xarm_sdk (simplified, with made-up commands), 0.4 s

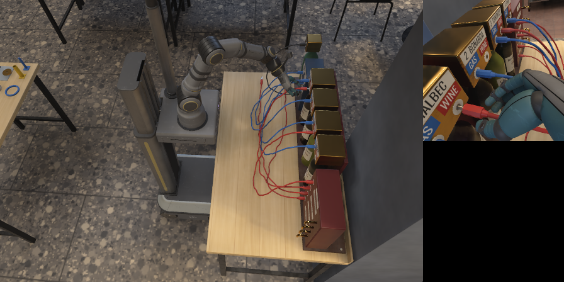R 551 114 309, 79 15 -59, 0 -97 -25, 22, tips 12 22 104, 17 56 105, 4 56 105. Base. Camera 296 -903 1476, -9 52 -85, 100 8 -5
arm.set_servo_cartesian([551.0, 114.0, 308.7, -156.8, -49.9, -18.2])
arm.set_gripper_position(229)
arm.move_thumb(12.2, 21.9, 104.5)
arm.move_index(17.3, 56.5, 105.3)
arm.move_middle(3.8, 56.0, 104.8)
base.move(0.0, 0.0, 0.0)

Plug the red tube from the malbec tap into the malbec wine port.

arm.set_servo_cartesian([547.6, 114.5, 308.5, -151.8, -56.5, -24.7])
arm.set_gripper_position(232)
arm.move_thumb(11.4, 21.7, 104.5)
arm.move_index(17.3, 56.2, 105.3)
arm.move_middle(3.9, 55.7, 104.7)
